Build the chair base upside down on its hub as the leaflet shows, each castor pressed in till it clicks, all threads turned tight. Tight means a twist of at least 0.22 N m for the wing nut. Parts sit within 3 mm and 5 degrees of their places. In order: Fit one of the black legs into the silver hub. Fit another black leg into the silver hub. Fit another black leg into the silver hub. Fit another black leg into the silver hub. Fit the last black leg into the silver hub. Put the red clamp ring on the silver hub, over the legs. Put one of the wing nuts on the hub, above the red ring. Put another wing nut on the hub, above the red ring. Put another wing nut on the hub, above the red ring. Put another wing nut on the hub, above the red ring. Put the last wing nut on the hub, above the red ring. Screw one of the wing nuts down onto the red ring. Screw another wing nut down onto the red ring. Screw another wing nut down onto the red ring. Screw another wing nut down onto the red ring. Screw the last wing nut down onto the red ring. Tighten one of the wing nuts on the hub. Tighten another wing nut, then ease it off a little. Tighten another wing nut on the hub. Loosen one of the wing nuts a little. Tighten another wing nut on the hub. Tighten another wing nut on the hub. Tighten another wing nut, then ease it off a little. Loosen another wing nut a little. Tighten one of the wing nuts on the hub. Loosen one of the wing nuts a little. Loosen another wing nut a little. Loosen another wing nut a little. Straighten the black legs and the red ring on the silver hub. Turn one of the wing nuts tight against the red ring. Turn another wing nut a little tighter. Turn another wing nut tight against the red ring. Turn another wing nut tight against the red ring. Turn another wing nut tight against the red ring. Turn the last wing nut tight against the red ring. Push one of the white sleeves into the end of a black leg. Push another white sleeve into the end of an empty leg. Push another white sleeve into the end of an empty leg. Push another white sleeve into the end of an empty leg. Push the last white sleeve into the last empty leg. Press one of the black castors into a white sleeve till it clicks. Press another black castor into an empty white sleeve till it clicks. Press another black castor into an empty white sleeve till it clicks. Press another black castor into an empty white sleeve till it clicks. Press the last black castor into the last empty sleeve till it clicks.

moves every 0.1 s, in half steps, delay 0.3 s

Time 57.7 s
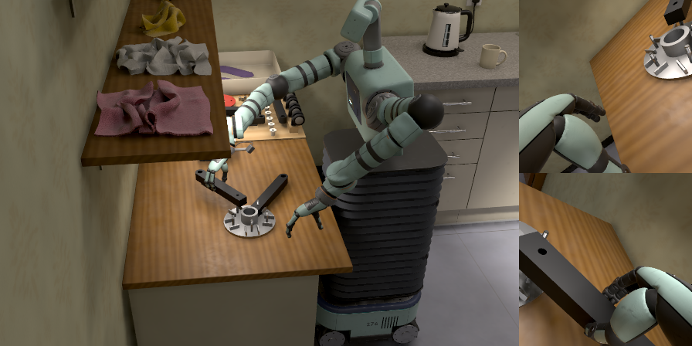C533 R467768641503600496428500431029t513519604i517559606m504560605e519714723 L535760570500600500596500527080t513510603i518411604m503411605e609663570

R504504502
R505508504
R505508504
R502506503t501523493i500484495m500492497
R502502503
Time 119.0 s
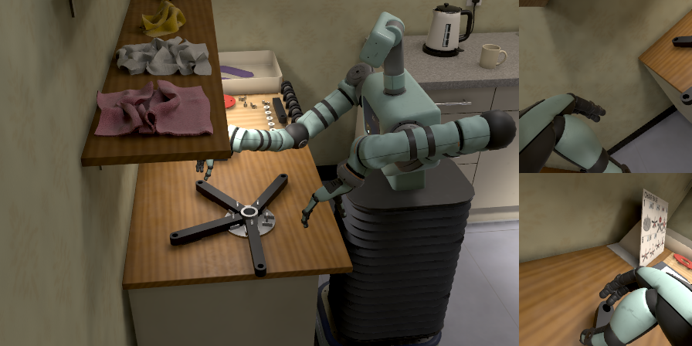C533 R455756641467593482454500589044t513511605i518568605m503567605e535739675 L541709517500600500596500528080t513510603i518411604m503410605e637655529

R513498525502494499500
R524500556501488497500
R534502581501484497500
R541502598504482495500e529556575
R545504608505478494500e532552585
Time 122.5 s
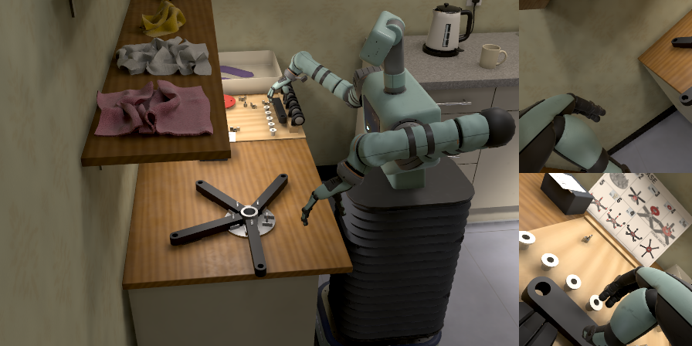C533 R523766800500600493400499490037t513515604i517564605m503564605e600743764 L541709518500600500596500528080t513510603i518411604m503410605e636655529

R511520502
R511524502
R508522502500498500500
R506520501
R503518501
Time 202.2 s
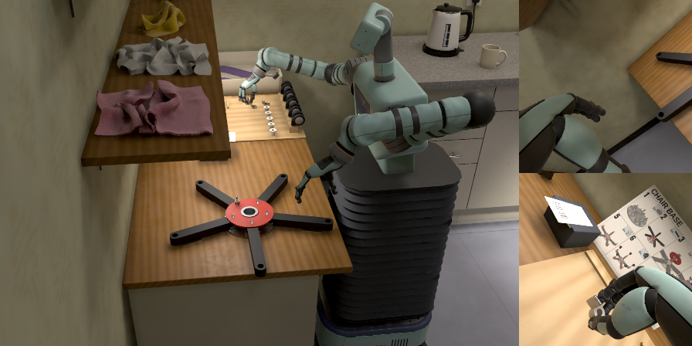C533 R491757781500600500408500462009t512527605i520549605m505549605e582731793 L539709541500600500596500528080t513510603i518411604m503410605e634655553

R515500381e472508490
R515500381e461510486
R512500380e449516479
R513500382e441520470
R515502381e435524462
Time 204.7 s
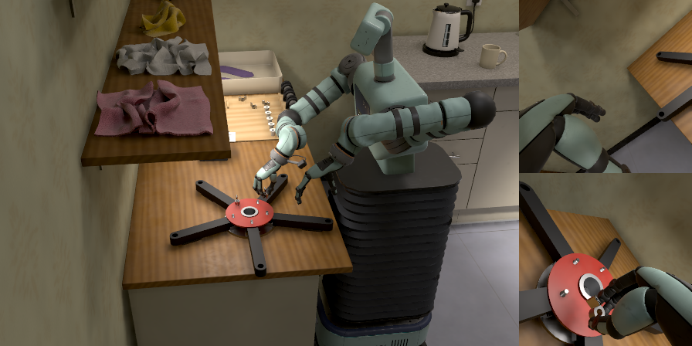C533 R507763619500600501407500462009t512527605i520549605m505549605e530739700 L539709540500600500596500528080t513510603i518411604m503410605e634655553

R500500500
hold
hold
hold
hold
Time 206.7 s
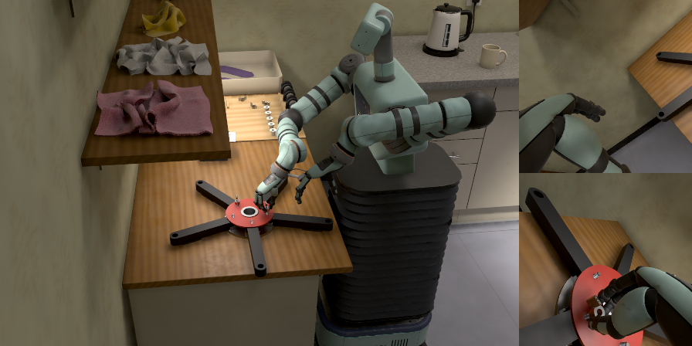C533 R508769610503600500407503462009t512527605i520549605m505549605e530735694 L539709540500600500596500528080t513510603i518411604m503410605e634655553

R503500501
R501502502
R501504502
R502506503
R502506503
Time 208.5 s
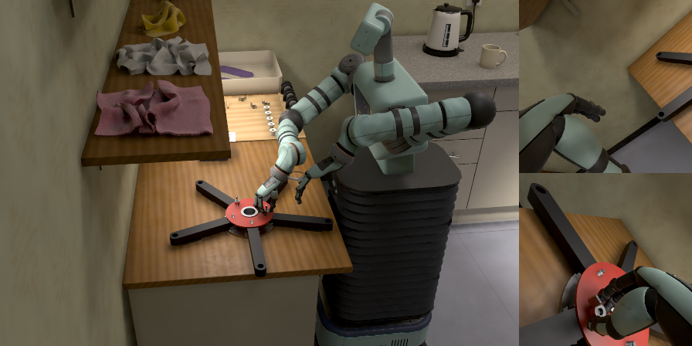C533 R508772610504600500408504462013t512525605i521551606m505551605e531736694 L539709540500600500596500528080t513510603i518411604m503410605e634655553

Rm500506500
Rt500498499
hold
hold
hold
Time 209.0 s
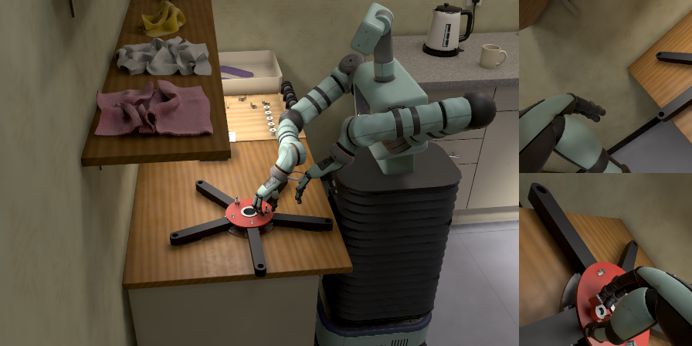C533 R508772610504600500408504462029t512519605i520560606m505560605e531736694 L539709540500600500596500528080t513510603i518411604m503410605e634655553

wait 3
R501482502
R501468502t500501500i500499499
R502464506500502500500t501505499i500496499m500498499
R501466516t500502500i500499500m500498500
R497478538500506500500t500503500i500498500m500498500
R495492564500512500500t500499500i500501500
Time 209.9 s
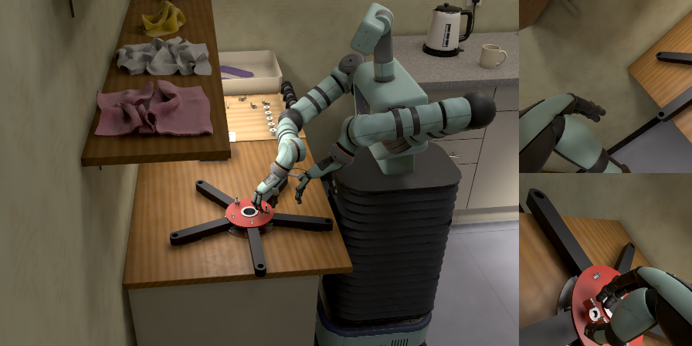C533 R508768610504600500407504462029t512518604i520559605m505560605e531735694 L539709540500600500596500528080t513510603i518411604m503410605e634655553

R492496588501516502500t500499500e489524566
R490498609501520502500e491526582
R489498619500522500500m500501500e498528589
R489498622502522499500
R487498623503522501500
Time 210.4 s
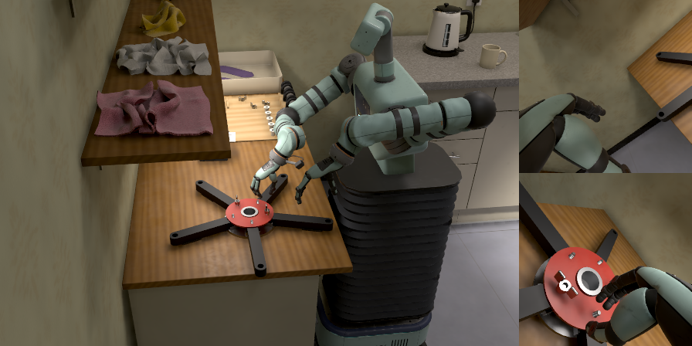C533 R506764626503600499404503472026t513520604i520558605m505558605e528738704 L539709540500600500596500528080t513510603i518411604m503410605e634655553

R487498623503522501500
R488498624503522501500
R488500624503522501500
R488500624502522499500
R488498624502524499500
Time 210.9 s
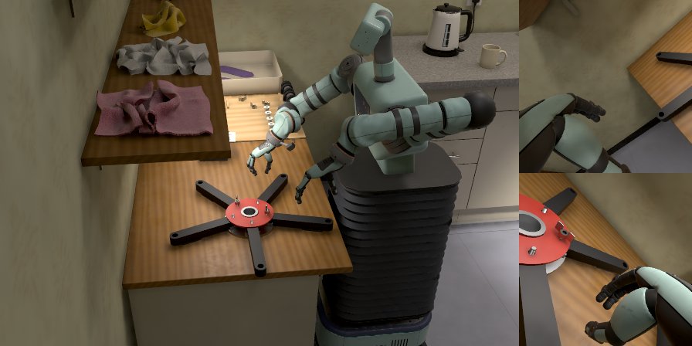C533 R503764660503600498400502492026t513520604i520559605m505559605e530745730 L539709540500600500596500528080t513510603i518411604m503410605e634655553

R488498624503524501500
R488498624503522501500
R488498624503522501500
R488500624502522499500
R487500623502522499500
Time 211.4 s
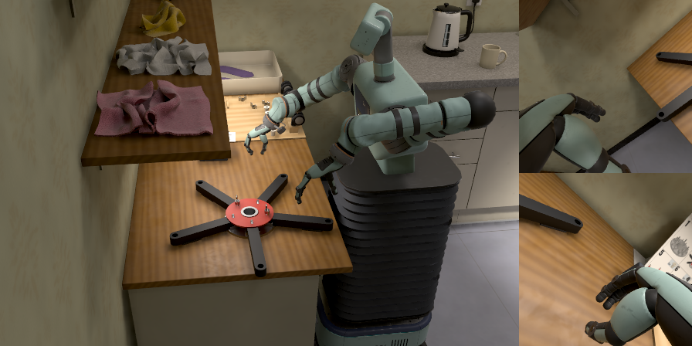C533 R500764690502600498401502512026t513520604i520559605m505559605e539744757 L539709540500600500596500528080t513510603i518411604m503410605e634655553

R487498623501522502500
R489496622501522502500
R489496622503522501500
R489498622503524501500
R488498620501524502500
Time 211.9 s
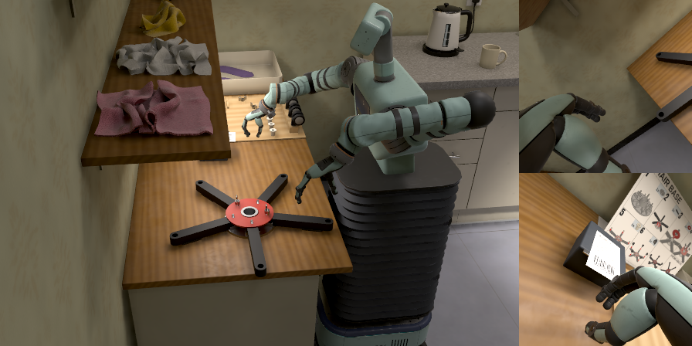C533 R496764728501600498406502534026t513520604i520559605m505559605e556735781 L539709540500600500596500528080t513510603i518411604m503410605e634655553

R488498620501522502500
R489496622503522501500
R489496622503522501500e536478517
R489498619501522502500
R489498619501522502500
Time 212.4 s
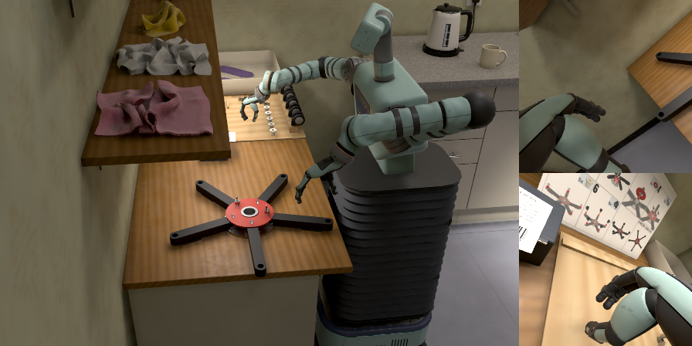C533 R492764762501600498415502553026t513520604i520559605m505559605e571723794 L539709540500600500596500528080t513510603i518411604m503410605e634655553

R489498622503522501500
R488498620503522501500
R489498619503522501500
R489500619503522501500
R489504619503522501500
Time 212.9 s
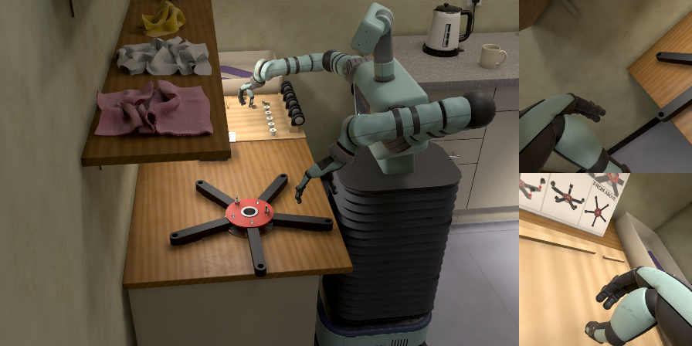C533 R488764796500600498428501570026t513520604i520559605m505559605e578717797 L539709541500600500596500528080t513510603i518411604m503410605e634655553

R488510617503522501500
R489516612503522501500
R491520593504518502500
R493526571504514502500
R495528542503510501500
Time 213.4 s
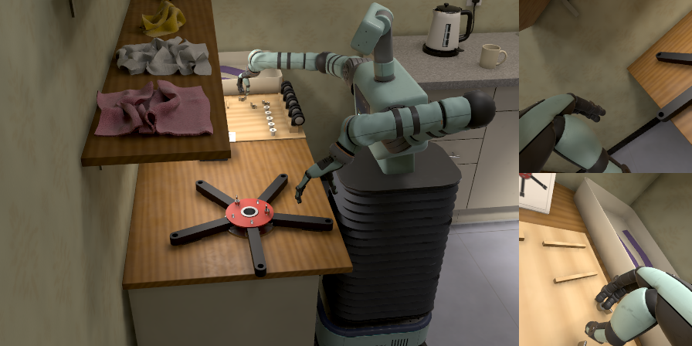C533 R485766830500600499444501583026t513520604i520559605m505559605e572718795 L539709541500600500596500528080t513510603i518411604m503410605e634655553

R498526518
R501516504
hold
hold
hold
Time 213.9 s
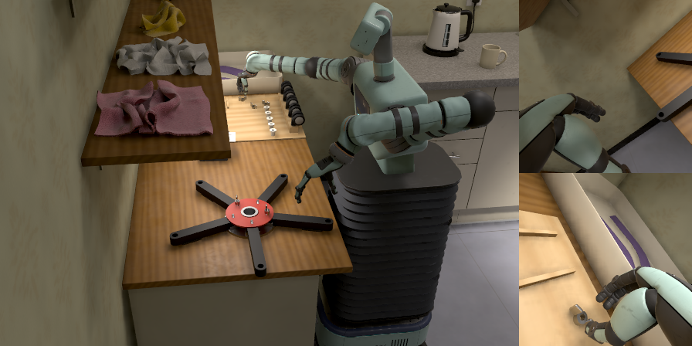C533 R483773844500600500453500588026t513520604i520559605m505559605e561722790 L539709541500600500596500528080t513510603i518411604m503410605e634655553

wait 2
R501496497
R501496494
hold
R502496499
hold
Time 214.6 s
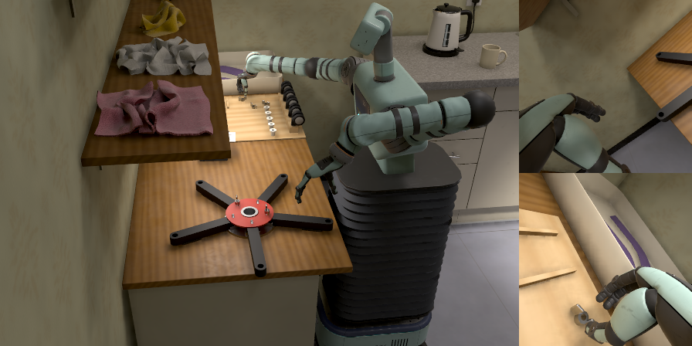C533 R483773844500600500452500588026t513520604i520559605m505559605e561722790 L539709541500600500596500528080t513510603i518411604m503410605e634655553

hold
R502508499500504500500
R499518498500506500500
R497520499500504500500
R500518500500504500500
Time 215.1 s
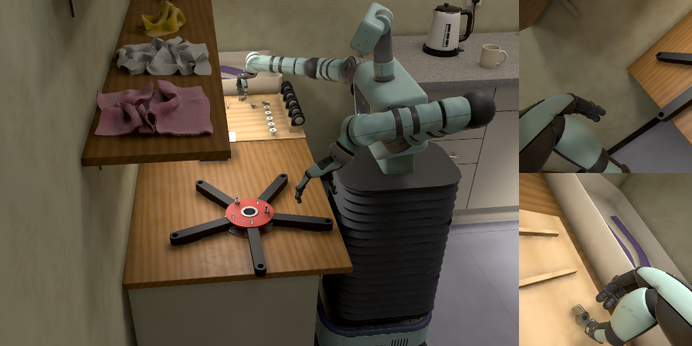C533 R483773844500600500452500588026t513520604i520559605m505559605e561722790 L539709541500600500596500528080t513510603i518411604m503410605e634655553

R502518499
R502514499
R503510501
R503506501
R502502499
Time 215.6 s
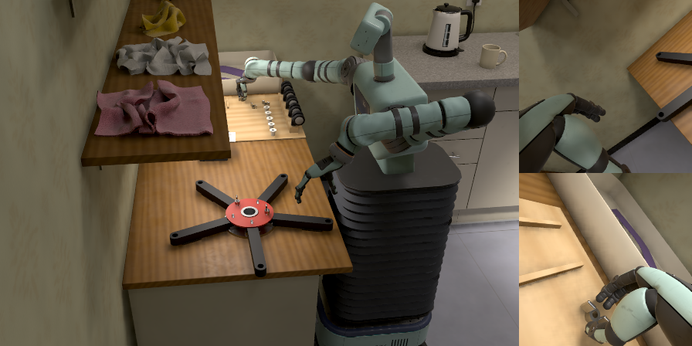C533 R482780844500600500456500590026t513520604i520559605m505559605e557725787 L539709541500600500596500528080t513510603i518411604m503410605e634655553

hold
hold
Rt500502500i500498500m500498500
Rt500504500i500496500m500495500
hold
Ri500495500m500495500
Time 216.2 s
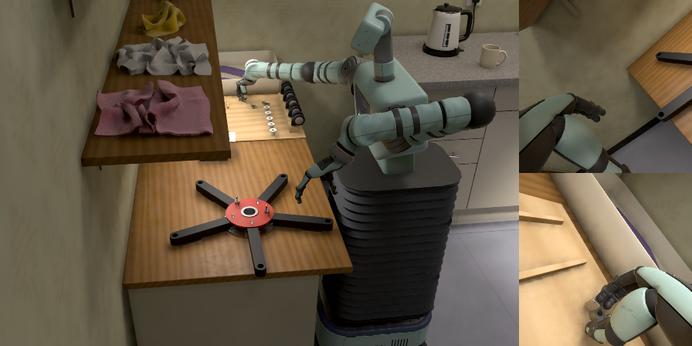C533 R482782844500600500456500590026t513520604i520559605m505559605e557726786 L539709541500600500596500528080t513510603i518411604m503410605e634655553

Rt500503500i500495500m500495500
Ri500495500m500495500
Rt500503500i500494500m500495500
Rt500503500i500494500m500495500
Rt500498501i500493500m500501500
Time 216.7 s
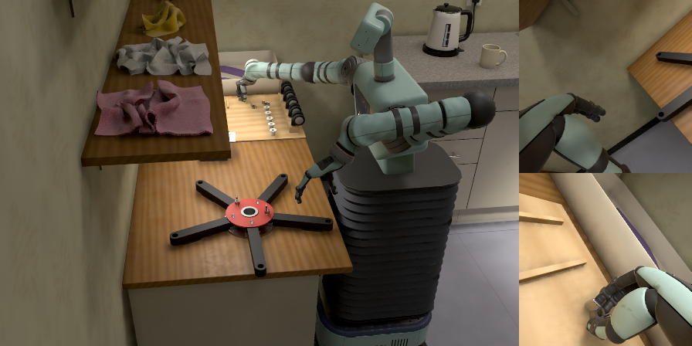C533 R482782844500600500456500590016t513524604i520554606m505552605e557726787 L539709541500600500596500528080t513510603i518411604m503410605e634655553

Rt500498500i499493499
Rt500505499i499497499m500497499
Rt501512497i499497498m500494498
Rt502516495i499496497m500492497
R503498498t502514496
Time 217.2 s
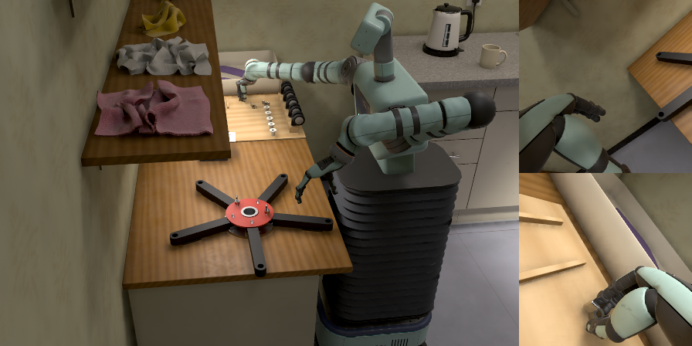C533 R482781844500600500456500590014t512523605i521547606m505550605e557726787 L539709540500600500596500528080t513510603i518411604m503410605e634655553

R502494499i498494498
R503488501t501510497i498495499
R502480499t500508498i499496499m499495498
R502472499
R504468499
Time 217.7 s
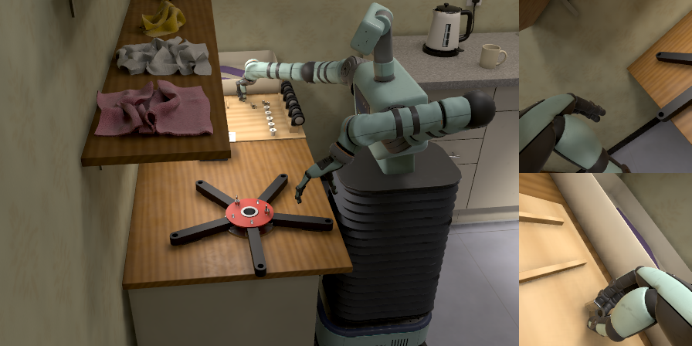C533 R482781844500600500456500590010t513526604i520548605m506549605e557726787 L539709541500600500596500528080t513510603i518411604m503410605e634655553

R503476498
hold
hold
hold
R501478494
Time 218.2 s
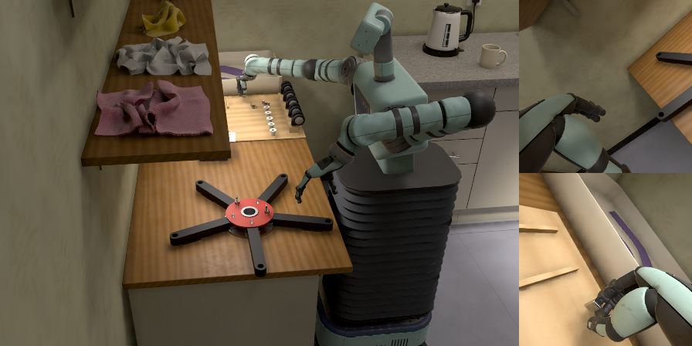C533 R482776844500600500456500590010t513526604i520548605m505548605e559724788 L539709541500600500596500528080t513510603i518411604m503410605e634655553

R503460486500498500500
R505456465500492500500
R507458439500486500500t500510497m500494498
R509462414500482500500t500511497
R508468395498478501500t500512496i499495498m500493497
R507476383498476501500t501513496
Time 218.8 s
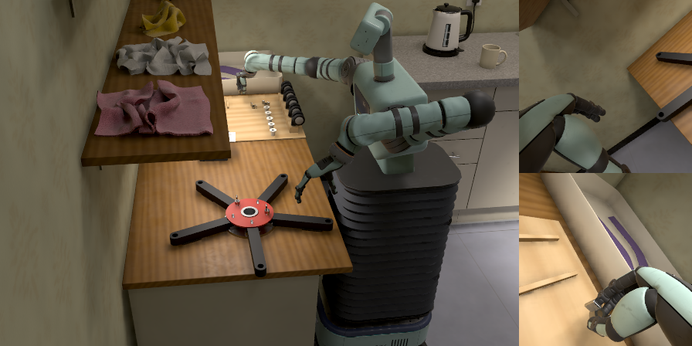C533 R482770840500600500454500589010t513526604i520548605m505548605e563722791 L539709541500600500596500528080t513510603i518411604m503410605e634655553

R508482381497474499500
R508490381497474499500e515488507
R508496381497474499500e507496503
R509498382497474499500
R508498381497474499500
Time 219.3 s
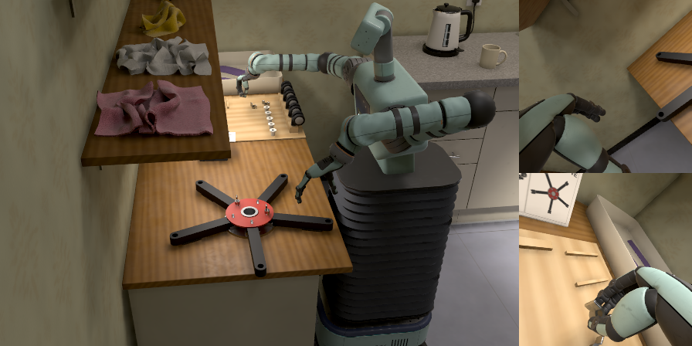C533 R484763812499600501436498577009t513526604i521548605m506548606e575719796 L539709541500600500596500528080t513510603i518411604m503410605e634655553

R508498378497474499500
R508496381497474499500
R508496381497474499500
R508498381497474499500
R508498381497474499500
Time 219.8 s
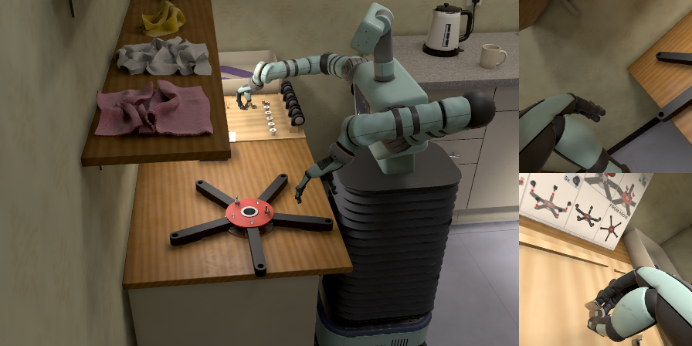C533 R486763779499600501419498559009t513526604i521548605m506548606e574720795 L539709541500600500596500528080t513510603i518411604m503410605e634655553

R507496379498474501500i499496499m499492496
R507498379498474501500
R508498381497472499500
R509496382497474499500
R509496382498474501500
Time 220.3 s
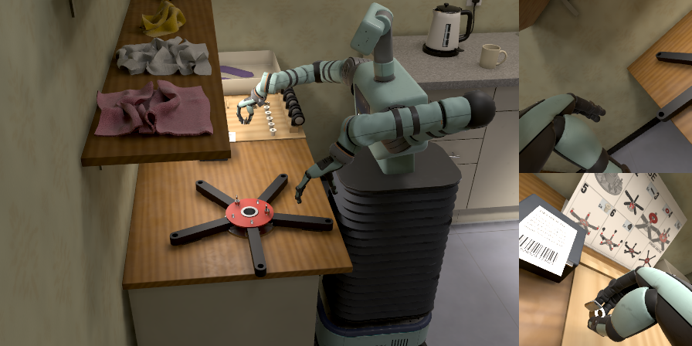C533 R488763746498600500407499538009t513526604i521548605m506548606e563727789 L539709541500600500596500528080t513510603i518411604m503410605e634655553

R508496381498474501500
R509496382497474499500
R509498382497474499500
R507498383498474501500
R507496383498474501500
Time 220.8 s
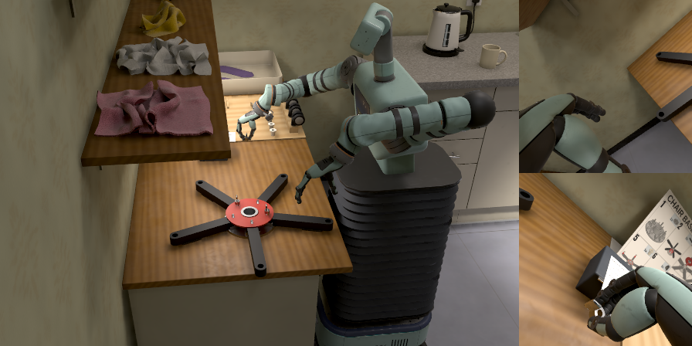C533 R489763712498600499401498514009t513526604i521548605m505548605e548737774 L539709540500600500596500528080t513510603i518411604m503410605e634655553

R510496384497474499500
R508496385497474499500
R508498385498474501500
R508498385498476501500
R508496385497476499500
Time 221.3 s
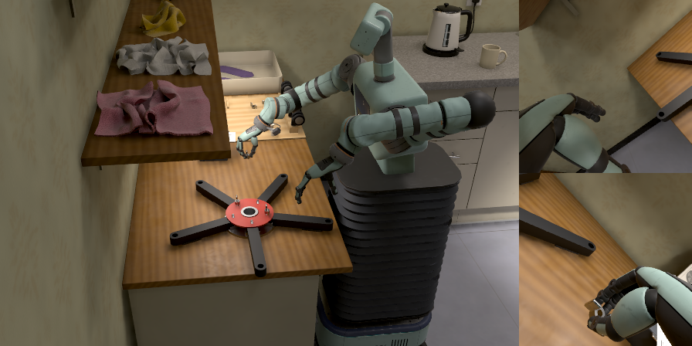C533 R491763679499600498401499489009t513526604i521548605m505548605e534742751 L539709540500600500596500528080t513510603i518411604m503410605e634655553

R508498385496474501500
R507498386496474501500
R507498386497474499500
R508498385497474499500
R507500386496474501500
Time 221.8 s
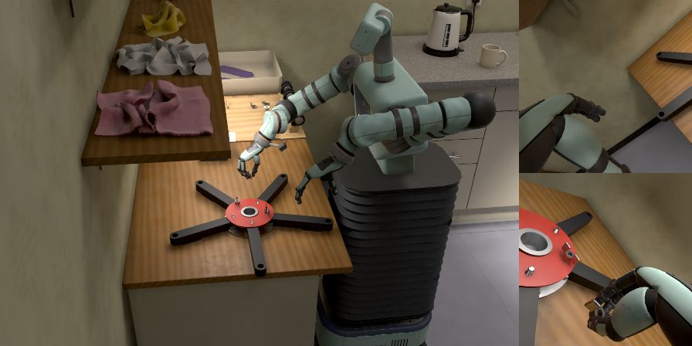C533 R493763646499600498406499465009t513526604i521548605m505548605e527741726 L539709540500600500596500528080t513510603i518411604m503410605e634655553

R506502389496476501500
R504502400497478502500
R506506416497482502500e507458432
R505508441496486501500e502458453
R500508464496492501500e501468470
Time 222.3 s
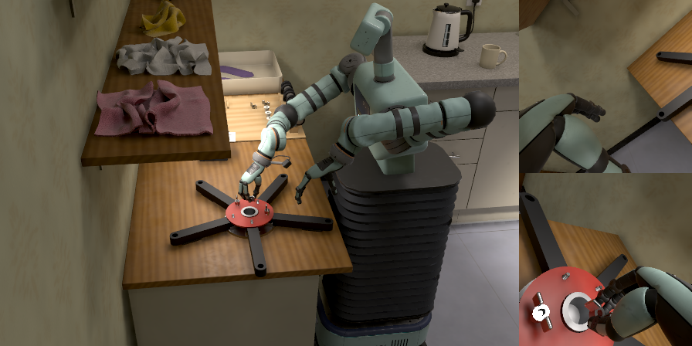C533 R495764613501600497418499443009t513526604i521548605m505548605e527733700 L539709540500600500596500528080t513510603i518411604m503410605e634655553

R499504484497496499500e500482486
hold
hold
hold
hold
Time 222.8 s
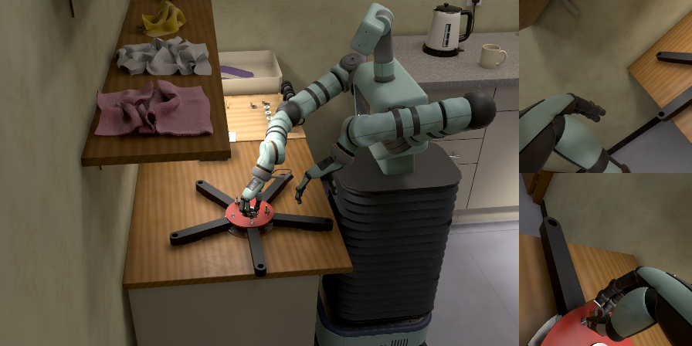C533 R496766598501600497425498434009t513526604i521548605m505548605e528724688 L539709540500600500596500528080t513510603i518411604m503410605e634655553

R502496503498500501500
R502498503497500502500
R502502503495500503500e497500507
R503504505496498505500e496494508
R502504503e495492503
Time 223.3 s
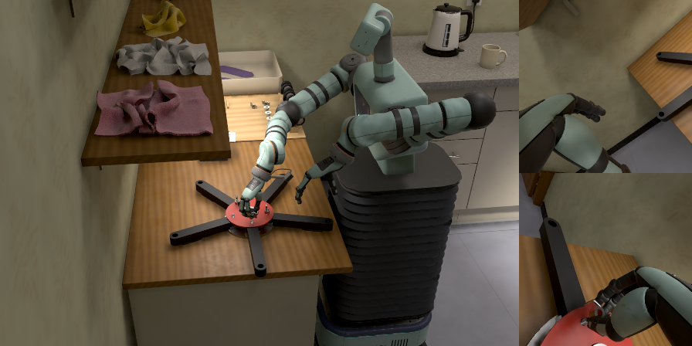C533 R496766598500600496425497434009t513526604i521548605m505548605e528725689 L539709540500600500596500528080t513510603i518411604m503410605e634655553

Re497494499
hold
R501496502
hold
R502496503
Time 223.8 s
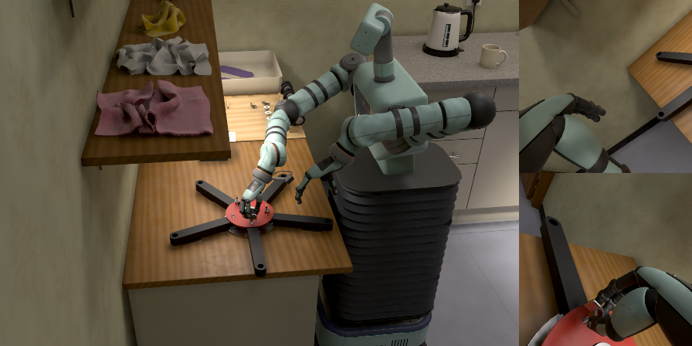C533 R496768598498600494426494433009t513526604i521548605m505548605e526724690 L539709540500600500596500528080t513510603i518411604m503410605e634655553

R502496503500502500500t499512496i499496499m499491495
R502498503
R502498503499502498500
hold
R502496503
hold
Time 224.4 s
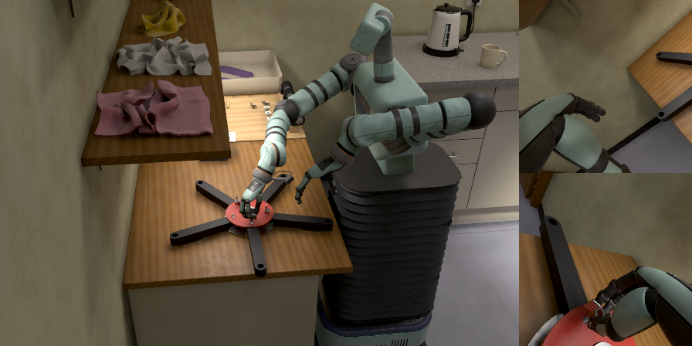C533 R496768598498600494425495434009t513526604i521548606m505548605e527724690 L539709540500600500596500528080t513510603i518411604m503410605e634655553

hold
hold
R502496503
R502496506
R502496506
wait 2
R503498501499504503500
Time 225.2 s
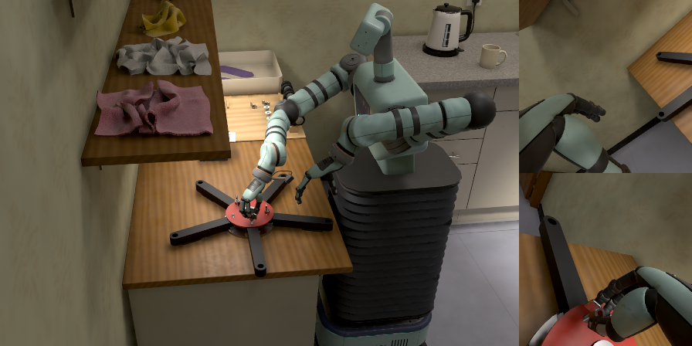C533 R496768599499600493425495434009t513526604i521548606m505548605e526724691 L539709540500600500596500528080t513510603i518411604m503410605e634655553

R503498501499508503500
hold
hold
hold
hold
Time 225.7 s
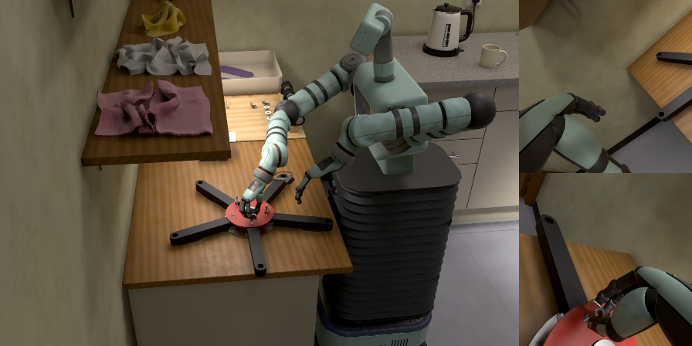C533 R496768598497600493423494437009t513526604i521548606m505548605e527724691 L539709540500600500596500528080t513510603i518411604m503410605e634655553

R501498502499502503500
R501502502
R504504502500500500500
R502504503
R501504502
R501504502
hold
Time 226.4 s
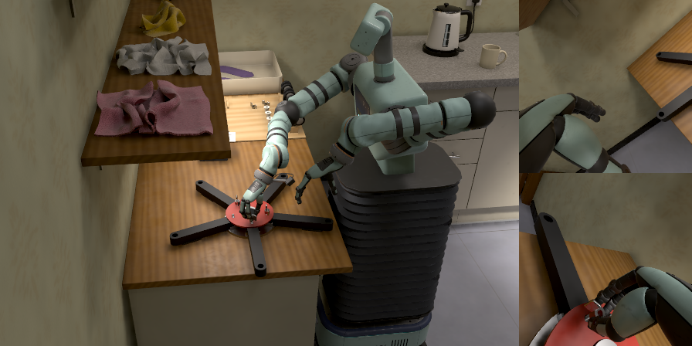C533 R496769598497600493422493438009t513526604i521548606m505548605e527725690 L539709540500600500596500528080t513510603i518411604m503410605e634655553

R502500503
R502498503
hold
hold
Rt500506498i499498499m500496498
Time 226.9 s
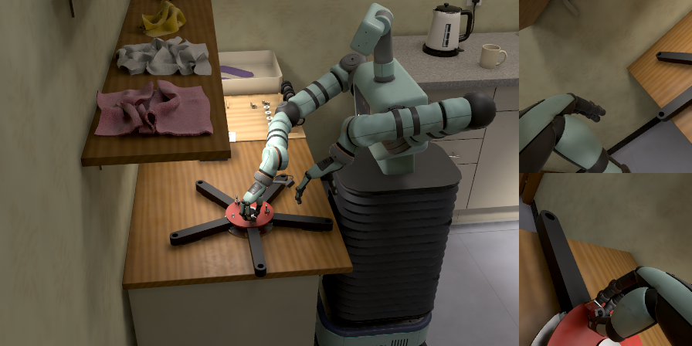C533 R496771598497600493422493438009t513526604i521548606m505548605e527726690 L539709540500600500596500528080t513510603i518411604m503410605e634655553

Rt500499500i500499500m500499500
Ri500501500m500501500
Rt500499500i500502500m500501500
Rt500498500i500502500m500502500
Rt500497500i500503500m500502500
Rt500492500i500511499m500510499
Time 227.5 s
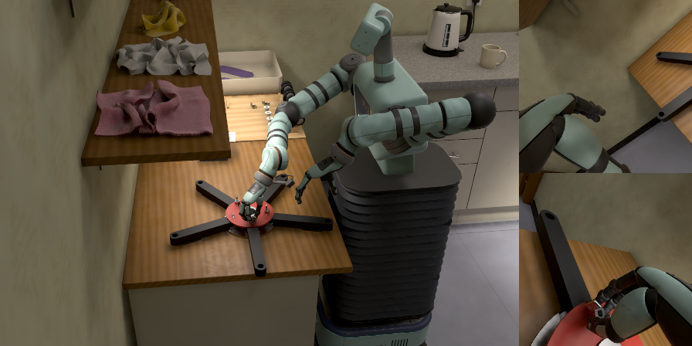C533 R496771598497600493422493438012t513525604i521549606m505550606e527726690 L539709540500600500596500528080t513510603i518411604m503410605e634655553

Rt500494500i499510499
Rt500497500i499507500m501507500
Ri499502500
hold
hold
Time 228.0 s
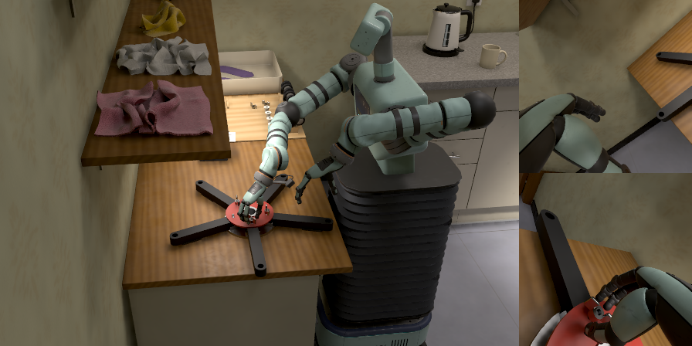C533 R496771598497600493422493438029t513518604i521560605m505559605e527726690 L539709540500600500596500528080t513510603i518411604m503410605e634655553

R503482501
R502468503t500502500i500498500m500499500
R503462508500502500500t500504500m500498500
R503466515500504500500t500501500i500499500m500499500
R503478537500510500500
R504492563500518500500e484510547
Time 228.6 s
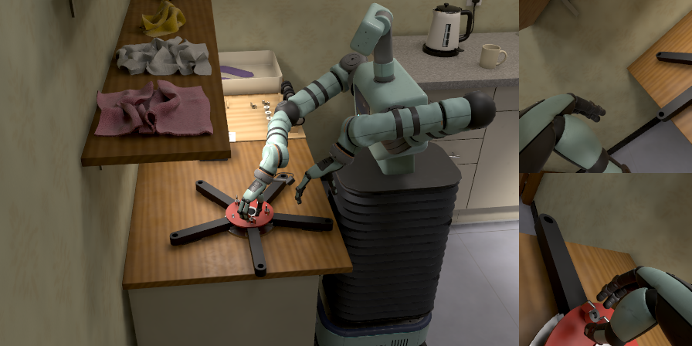C533 R496769598497600493422493438030t513518604i520560605m506560605e527725690 L539709540500600500596500528080t513510603i518411604m503410605e634655553

R507498588502526499500e484518565
R509498608502532499500e486524575
R508498618502536499500e492528581
R508498621503538498500e498526579
R509500622503538498500e503524578
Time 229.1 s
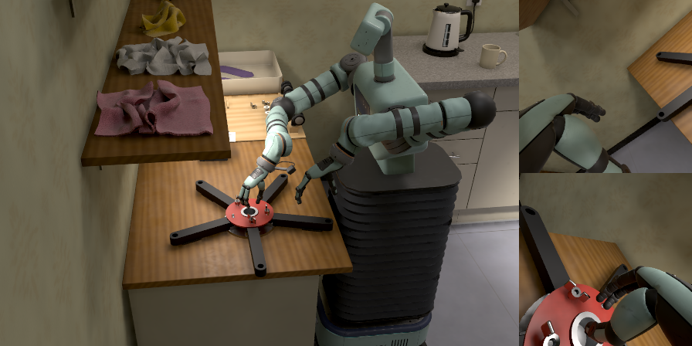C533 R497763611496600494414493449027t513520604i520559605m506559605e523726701 L539709540500600500596500528080t513510603i518411604m503410605e634655553

R509500622503538498500e508524579
R509498622503540498500e513520579
R509498622503540498500e516516576
R510500624503538498500e518512580
R509500622502538499500e522504582
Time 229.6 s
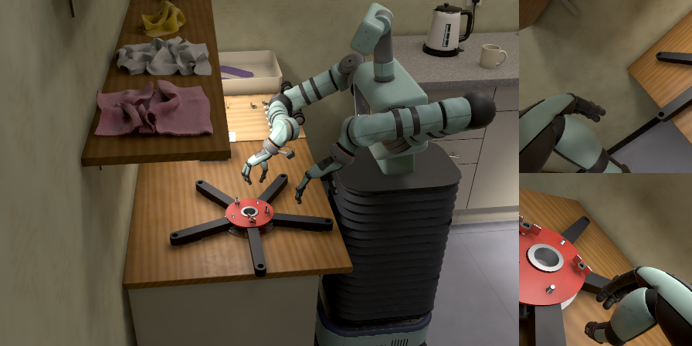C533 R499764645495600496402494482027t513520604i520559605m506559605e523734725 L539709540500600500596500528080t513510603i518411604m503410605e634655553

R507500624502538499500
R507500624503538498500
R507500624503540498500
R507500624503540498500
R508498625503538498500
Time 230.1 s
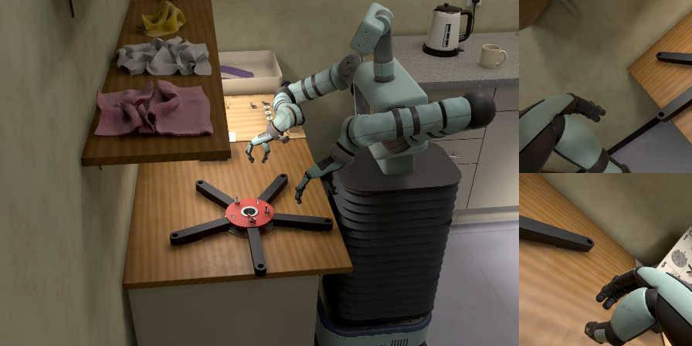C533 R501764678495600497402495517027t513520604i520559605m506559605e529736749 L539709540500600500596500528080t513510603i518411604m503410605e634655553

R510498624502538499500
R509500622501538497500e556462578
R507500624501538497500e561460572
R508498625502540499500e564452568
R508498625502540499500e565448560
